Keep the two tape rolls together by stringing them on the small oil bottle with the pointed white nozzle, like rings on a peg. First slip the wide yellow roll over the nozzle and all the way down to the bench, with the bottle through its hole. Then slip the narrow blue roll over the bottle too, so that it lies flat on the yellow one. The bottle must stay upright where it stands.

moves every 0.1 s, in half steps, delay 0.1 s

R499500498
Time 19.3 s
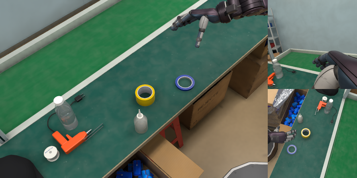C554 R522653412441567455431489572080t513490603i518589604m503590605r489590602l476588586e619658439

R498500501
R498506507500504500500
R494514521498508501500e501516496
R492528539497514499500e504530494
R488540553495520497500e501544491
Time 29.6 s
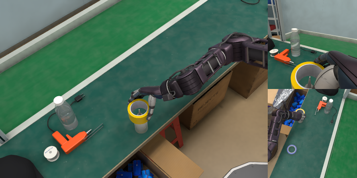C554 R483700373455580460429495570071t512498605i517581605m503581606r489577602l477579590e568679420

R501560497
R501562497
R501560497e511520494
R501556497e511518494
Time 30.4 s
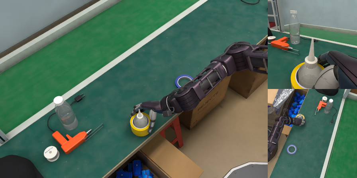C554 R483721373455580460429495570071t512498605i517581605m503581606r489577602l477579590e572688418

Rt500499500i500501500m500501500r500501500l500501500
Rt500497500i500504500m500504500r500504500l500503499
R501500497t500496499m500505500r500506500l500505498
Rt500496499i500505499m500508500r500510500l499509496
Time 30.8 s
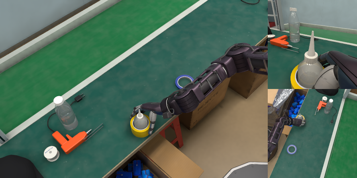C554 R483723374455580460429495570076t512494605i518584605m503582606r489578602l477579590e573688417

R501500497t500495499i500505499m500506500
Rr500506500
Rt500499500i500501500r500503500
hold
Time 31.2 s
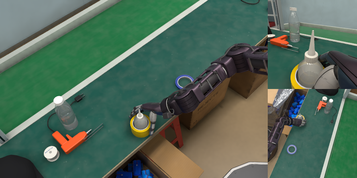C554 R483724373455580460429495570080t512489603i518591604m503590606r489588602l477586587e573689417

hold
R512490511
R527480525
R546470544500504500500i500499500
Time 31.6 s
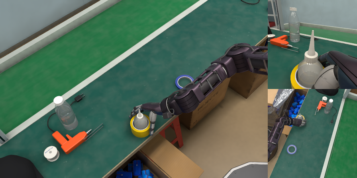C554 R484723374455580460429495570080t512490603i518590604m503590606r489590602l476587586e573688418

R559464558498510501500
R573464573497518499500
R580468581499526496500e567442556
R583478584498534494500e566438552
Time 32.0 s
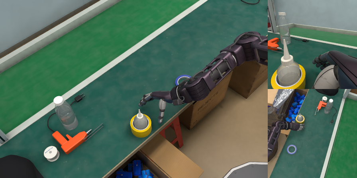C554 R494717384453579462433495574080t512490603i518589604m503590606r489590602l476587586e583682427

R585488583498538494500
R584498586496540495500
R584504586496538495500
R581514585496536495500
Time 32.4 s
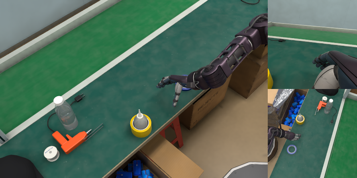C554 R509714401447580472452499587080t512490603i518589604m503590606r489590602l476587586e595671435

R577520580498534494500
R568524572499528496500
R556522561499520496500
R543520547499512498500
